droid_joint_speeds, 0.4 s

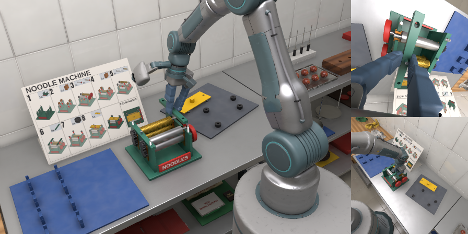R joints 8 22 113 19 46 -9, 525 -9 187, 5 23 -97, 21 95 23, 17. Torso joints 233. Base. Camera -325 705 928, 62 -54 -57, -68 -73 -5

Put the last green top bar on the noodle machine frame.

[0.04, 0.05, 0.04, 0.03, -0.07, -0.08, 1.00, 0.000, 0.000, 0.000, 0.000]
